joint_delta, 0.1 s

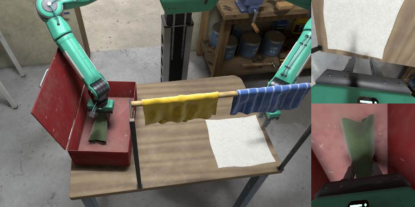R joints 78 65 -122 96 -106 52 49, 478 -473 43, -1 -8 -100, -17 -98 8, 44. L joints 84 36 -118 82 88 -58 -41, 632 252 96, 1 1 -100, -100 0 -1, 44. Torso joints 809. Base. Camera 1288 -324 1091, -63 9 -77, 14 99 0

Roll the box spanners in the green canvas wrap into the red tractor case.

R496501498490492502498494 B500500500
